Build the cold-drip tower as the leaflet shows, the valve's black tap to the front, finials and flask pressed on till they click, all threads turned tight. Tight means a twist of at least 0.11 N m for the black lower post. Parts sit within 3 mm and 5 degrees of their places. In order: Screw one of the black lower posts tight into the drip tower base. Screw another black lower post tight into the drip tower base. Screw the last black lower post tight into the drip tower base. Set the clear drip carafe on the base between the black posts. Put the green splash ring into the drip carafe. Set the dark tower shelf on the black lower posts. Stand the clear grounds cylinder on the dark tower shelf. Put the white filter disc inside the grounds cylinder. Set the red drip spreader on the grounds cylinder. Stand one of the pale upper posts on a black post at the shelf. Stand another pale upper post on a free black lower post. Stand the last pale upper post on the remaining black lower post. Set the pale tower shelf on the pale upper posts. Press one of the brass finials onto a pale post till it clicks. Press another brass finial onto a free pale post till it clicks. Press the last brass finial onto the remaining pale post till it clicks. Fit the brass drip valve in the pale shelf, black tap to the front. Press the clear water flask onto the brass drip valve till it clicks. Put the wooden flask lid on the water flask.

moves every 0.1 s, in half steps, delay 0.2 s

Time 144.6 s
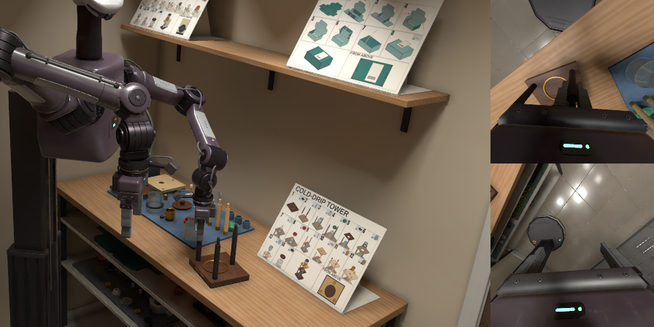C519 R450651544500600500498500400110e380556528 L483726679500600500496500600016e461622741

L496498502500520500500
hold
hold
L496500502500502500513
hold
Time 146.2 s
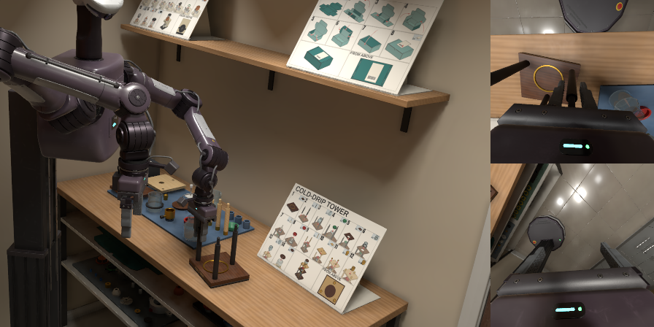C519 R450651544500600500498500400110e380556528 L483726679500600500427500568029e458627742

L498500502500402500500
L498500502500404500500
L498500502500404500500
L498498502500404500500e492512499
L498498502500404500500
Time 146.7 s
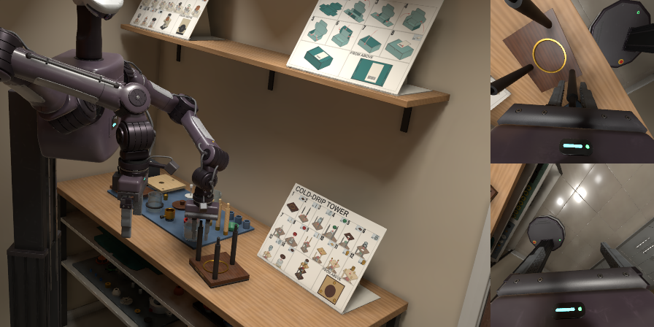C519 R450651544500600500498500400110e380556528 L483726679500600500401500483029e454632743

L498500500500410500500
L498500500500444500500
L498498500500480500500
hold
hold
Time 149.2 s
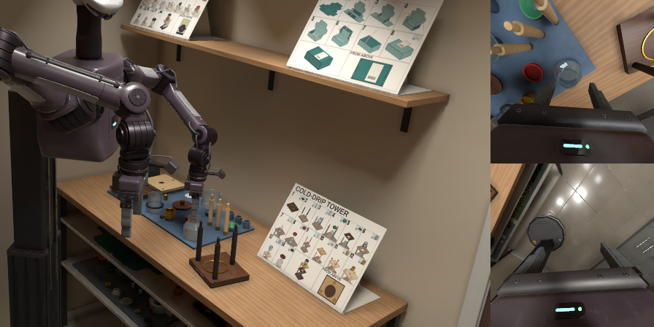C519 R450651544500600500498500400110e381556528 L475724727499600499503499400065e430611769

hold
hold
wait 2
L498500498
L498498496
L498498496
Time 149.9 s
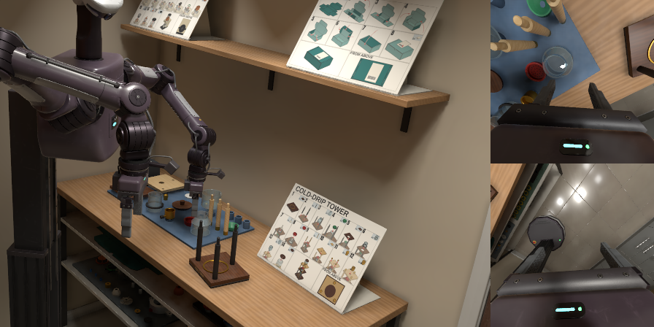C519 R450651544500600500498500400110e381556528 L475724728500600500505500400065e430611769

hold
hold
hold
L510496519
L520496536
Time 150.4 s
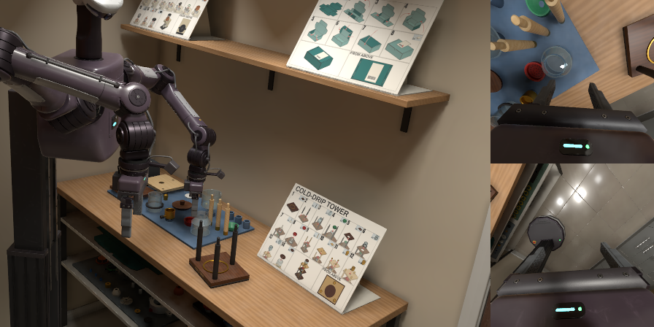C519 R450651544500600500498500400110e381556528 L474724727500600500505500400065e430611769

L525500543
L523506544
L516522530
L506538515
L500538504
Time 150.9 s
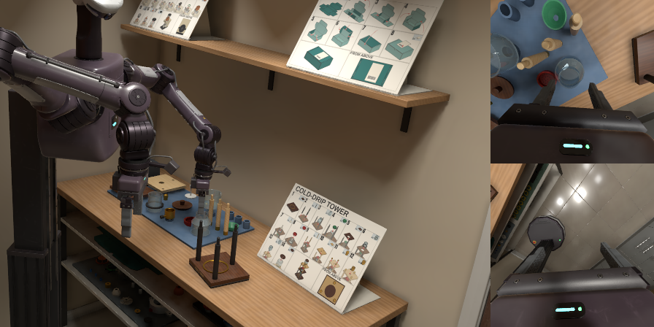C519 R450651544500600500498500400110e381556528 L480725737500600500505500400065e430611769

L500528500
L498514498
hold
hold
L498498500500500498460
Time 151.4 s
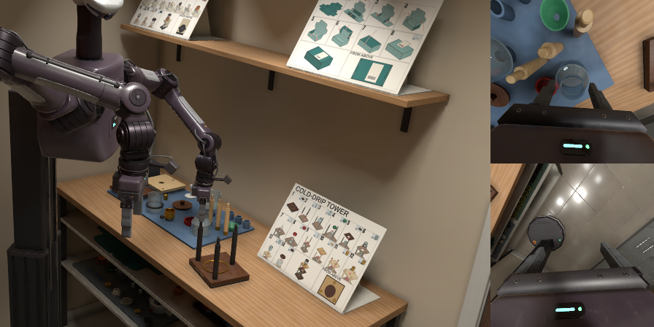C519 R450651544500600500498500400110e380556528 L481733738500600500505500400065e433614767

L498498500500500498460
L498498500500500500460
L500498500500500500460
L500500500500500500460
L500500500500500500490
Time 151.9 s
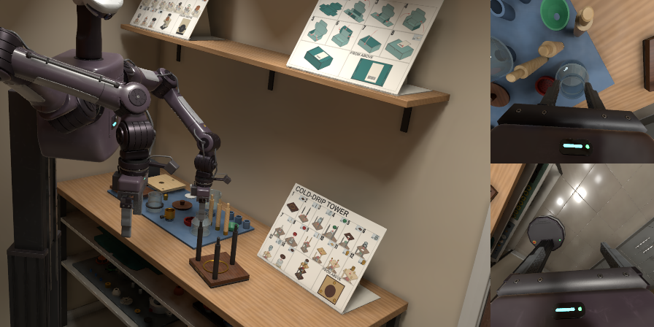C519 R450651544500600500498500400110e380556528 L481733738500600500505500400048e432614767

L498500500500500500490
L498498500500502500490
hold
hold
hold
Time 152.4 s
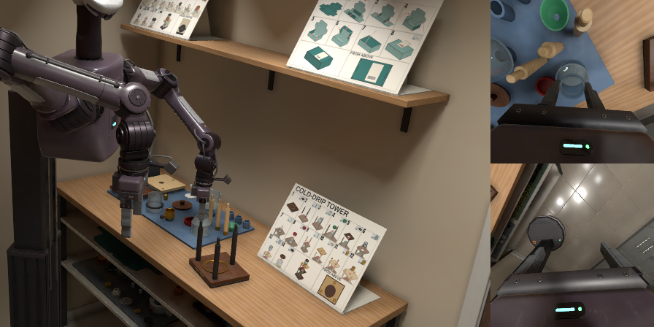C519 R450651544500600500498500400110e381556528 L481733738500600500504500400047e433614767

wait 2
L498474498
L500446496
L504422483e489468511
L506408469e497470506
L510408452e506478501
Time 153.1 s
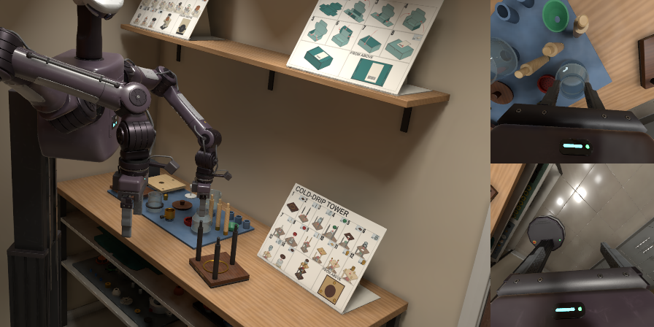C519 R450651544500600500498500400110e380556528 L481727737500600500504500400047e431612768

L515416438
L519426425500500500500
L522432419
L522438415
L522444413e566488464
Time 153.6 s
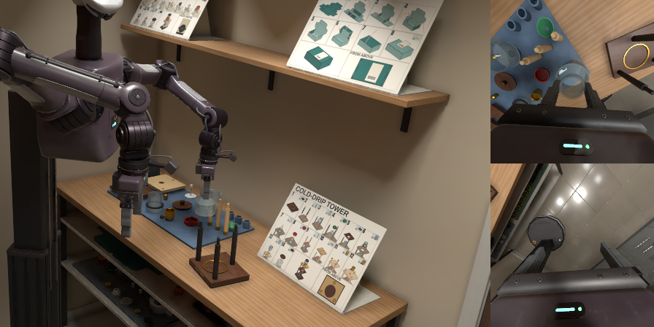C519 R450651544500600500498500400110e381556528 L485702721500600500504500400047e436606767

L523450409e575470455
L525456406e578458446
L525468404e577472436
L525484404e570490431
L523512409e564510426
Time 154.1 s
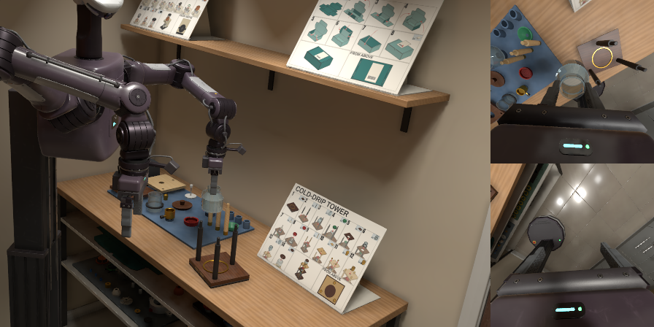C519 R450651544500600500498500400110e381556528 L492689699500600500504500400047e452601757

L520538419e554522427
L516566436e539534439
L511584454e528544446
L507594471e519548453
L504598481e510550463
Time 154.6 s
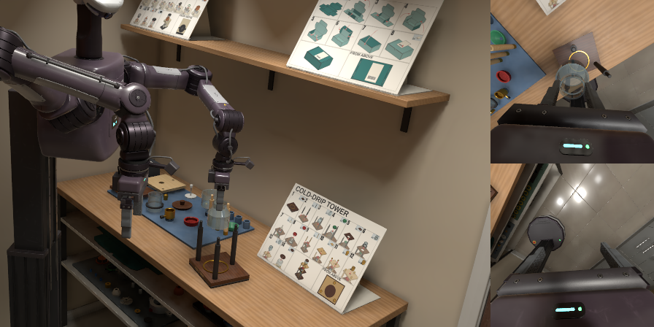C519 R450651543500600500498500400110e380556528 L498696675499600500504500400047e468604738

L501592492e504548469
L500576498e501540476
L498556500e500528482
L498536502
L498518502
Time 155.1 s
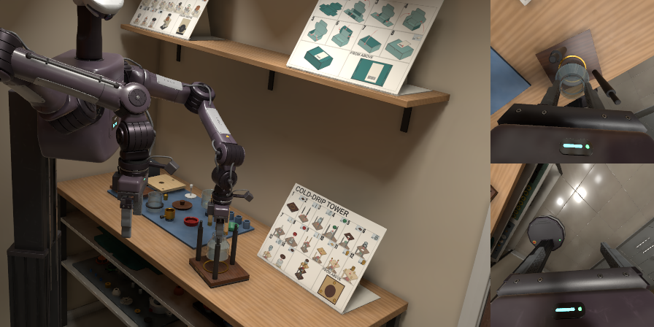C519 R450651544500600500498500400110e380556528 L499723669500600500504500400047e470618727

hold
hold
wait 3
L498498504
hold
L498498504
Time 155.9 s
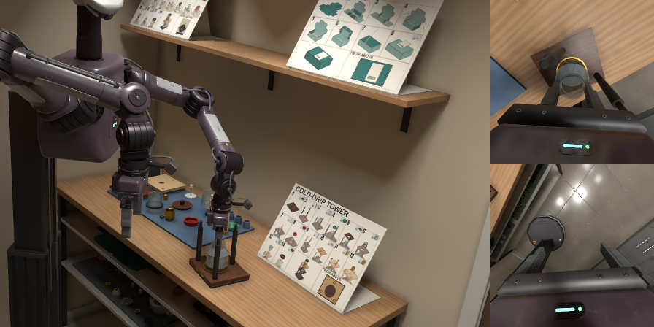C519 R450651544500600500498500400110e380556528 L499726669500600500504500400047e470619726

hold
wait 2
L496500500
L494504501
L496506500
L498508502
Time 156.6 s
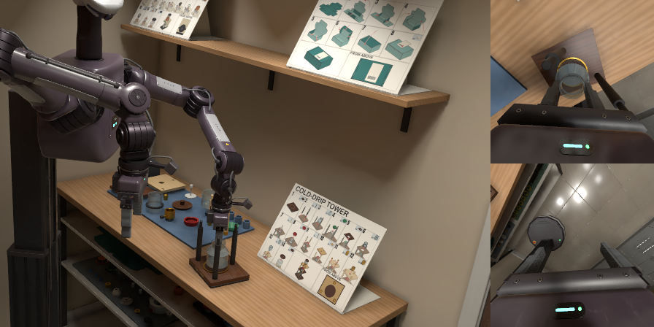C519 R450651544500600500498500400110e380556528 L499727670500600500504500400047e470619726

L498510502
L496510502
L496508502
L498508502
hold
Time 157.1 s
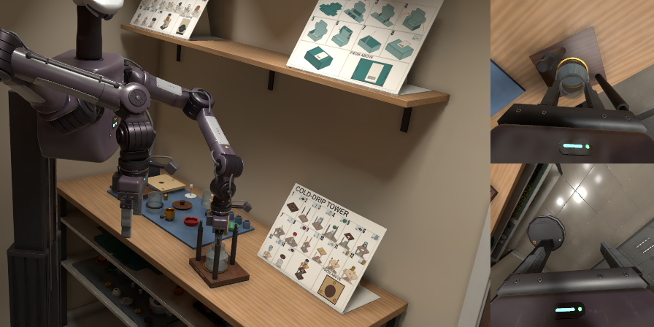C519 R450651544500600500498500400110e380556528 L499729670500600500504500400047e470621726

hold
L498498502
hold
hold
hold
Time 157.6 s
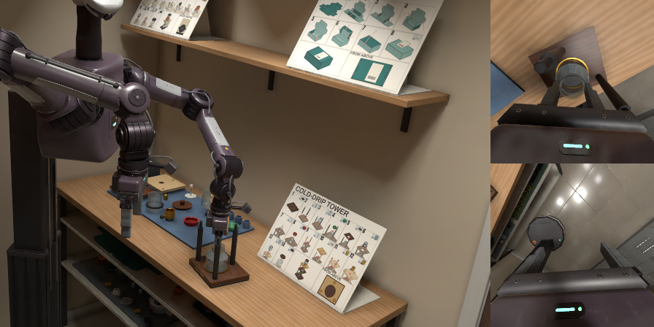C519 R450651544500600500498500400110e380556528 L499730669500600500504500400047e470621725

hold
hold
L498498502500500498513
hold
L498500502500500500500
hold
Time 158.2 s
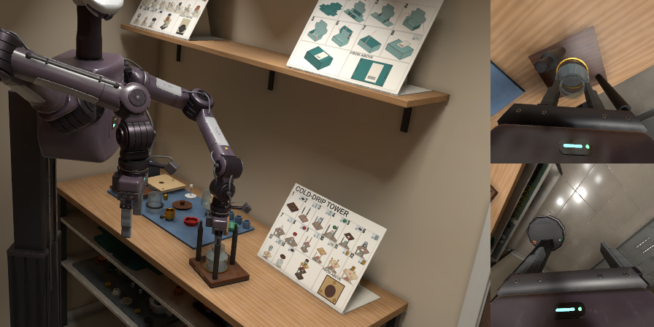C519 R450651544500600500498500400110e380556528 L499730670501600500504500400047e470621726

hold
hold
hold
hold
L498478502
L497458504
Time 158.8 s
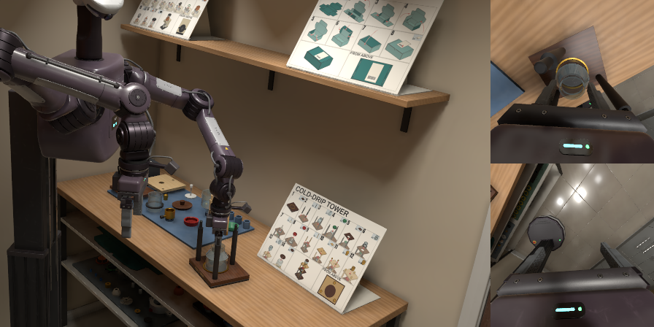C519 R450651544500600500498500400110e380556528 L499730670500600500504500400060e470621726

L494452517500496500500
L488456536500492500510
L483460562500486500500
L480464585500482500500e464472573
L480470599500480500500e455470578
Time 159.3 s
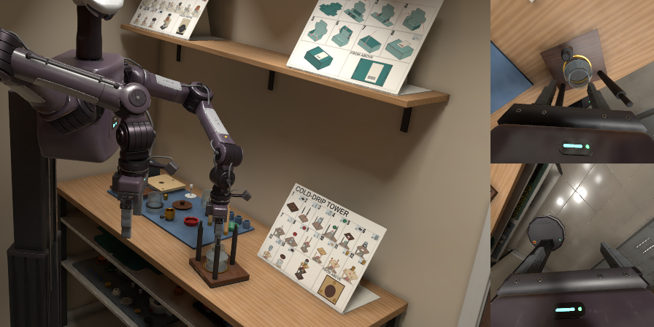C519 R450651543500600500498500400110e380556528 L498720675501600500509500400060e468616732

L482474601498478500500e448476573
L488476600500476500500e447478565
L496478599500476500500
L504480600500476500500
L510480602500478500500
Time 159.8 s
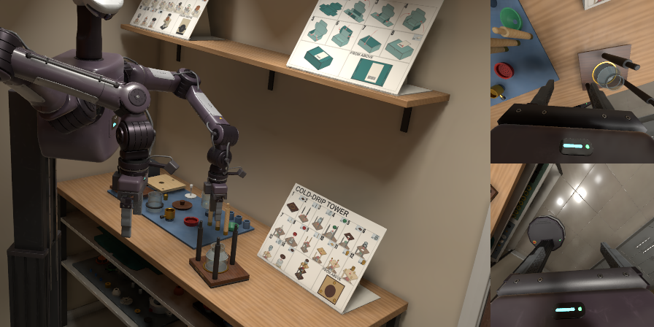C519 R450651544500600500498500400110e380556528 L494712702501600500529500404070e455609753

L518484601500478502500
L526490598500476500500
L534504595500476500500e489494507
L537520590500478500500e507502495
L538540582502480500500e520512485
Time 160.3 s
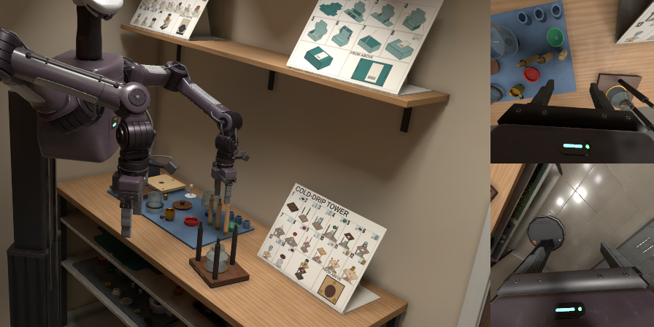C519 R450651544500600500498500400110e380556528 L501709732500600499552499414070e443605763

L532560569502484500500
L524576551500488500500
L518586536500492498500
L511584521502494498500
L503572510
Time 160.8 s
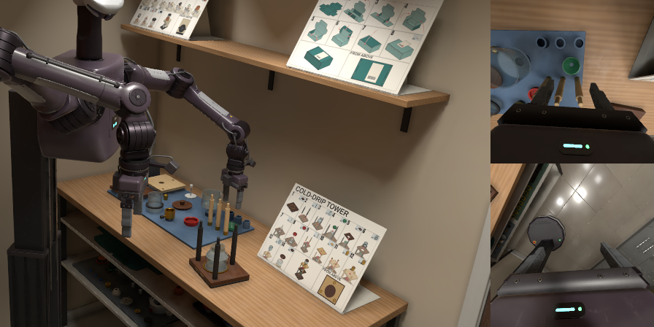C519 R450651544500600500498500400110e380556528 L510727749500600500563500423070e449613757

L500552502
L498534498
L498516498
hold
hold
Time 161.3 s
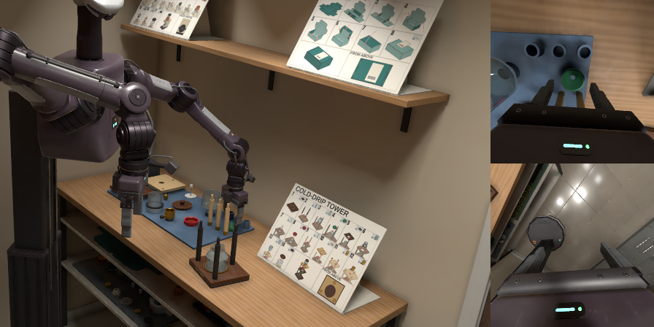C519 R450651544500600500498500400110e380556528 L511740750500600500564500423070e453622751

hold
hold
L498498498
hold
L498498498
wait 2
L498518498
L498538498498500500500
L498542498
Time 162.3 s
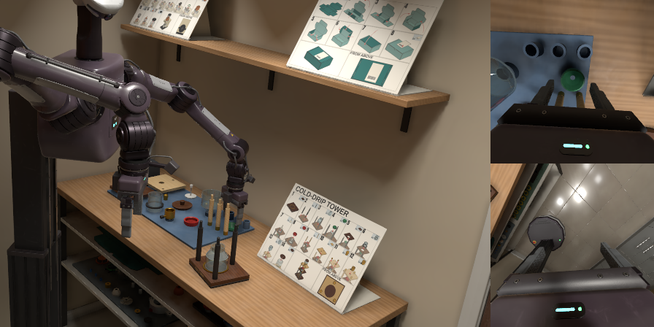C519 R450651544500600500498500400110e380556528 L511741750501600500564500424070e453623750

L500532500
L500516500
hold
hold
L496498500500500500460
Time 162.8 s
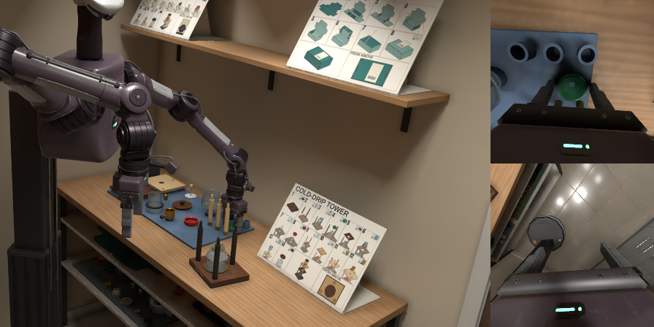C519 R450651544500600500498500400110e380556528 L511749750500600499564499423070e455628745

L498498500500500500460
L498500498500500500460
L498500498500500500460
L498498500500500500460
L498498500500500500490
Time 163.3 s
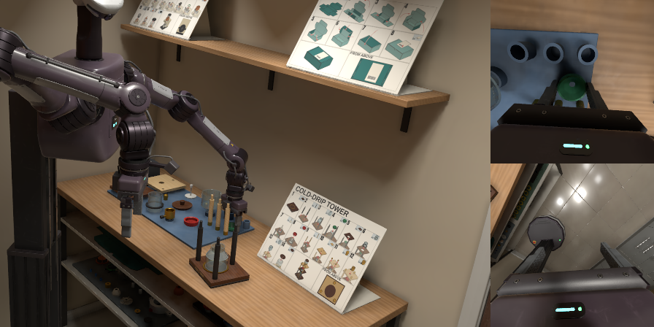C519 R450651544500600500498500400110e380556528 L511749750500600500564499423053e455628745

L498498500500500500490
L498498500500500500490
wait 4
L496474500e500476514
L496446498
L496420497500502500500
